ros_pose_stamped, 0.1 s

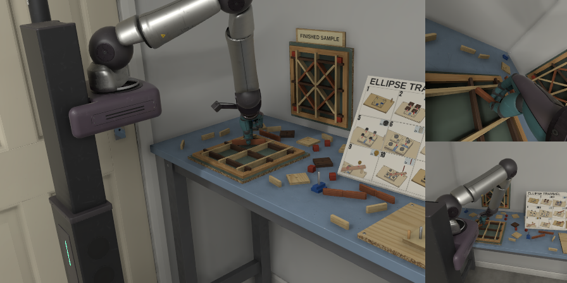R 508 6 918, 10 8 -99, 64 76 12, 2, tips 15 38 124, 23 55 125, 6 54 125, -10 43 56, -22 41 51. Base. Camera -475 -1225 1508, 53 78 -35, 81 -59 -8
pose: {position: {x: 0.5075, y: 0.0065, z: 0.9181}, orientation: {x: 0.341, y: 0.938, z: 0.052, w: 0.032}}
gripper: {position: 0.0016}
thumb: {thumb_x: 0.0152, thumb_y: 0.0379, thumb_z: 0.1244}
index: {index_x: 0.0229, index_y: 0.0550, index_z: 0.1253}
middle: {middle_x: 0.0061, middle_y: 0.0539, middle_z: 0.1254}
ring: {ring_x: -0.0099, ring_y: 0.0432, ring_z: 0.0558}
little: {little_x: -0.0218, little_y: 0.0414, little_z: 0.0511}
base: {forward: 0.0000, left: 0.0000, turn_left: 0.000}

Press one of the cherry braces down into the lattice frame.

pose: {position: {x: 0.5076, y: 0.0066, z: 0.9184}, orientation: {x: 0.341, y: 0.938, z: 0.053, w: 0.032}}
gripper: {position: 0.0037}
thumb: {thumb_x: 0.0152, thumb_y: 0.0356, thumb_z: 0.1244}
index: {index_x: 0.0230, index_y: 0.0572, index_z: 0.1254}
middle: {middle_x: 0.0063, middle_y: 0.0560, middle_z: 0.1257}
ring: {ring_x: -0.0101, ring_y: 0.0435, ring_z: 0.0556}
little: {little_x: -0.0214, little_y: 0.0415, little_z: 0.0511}
